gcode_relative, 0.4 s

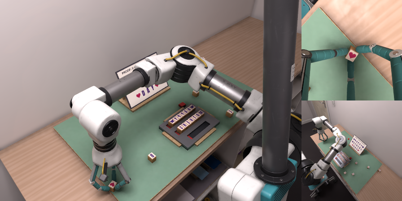R 422 230 33, 0 0 -100, 95 31 0, 20, tips 0 -14 197, 16 7 198, -16 7 199. Base. Camera 17 447 780, 54 -52 -66, -69 -72 0

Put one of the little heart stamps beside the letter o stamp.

G91 G1 X-0.8 Y-5.6 Z23.0 A0.0 B0.1 C-1.5 S5.3
M100 (middle) 1.1 0.9 0.3
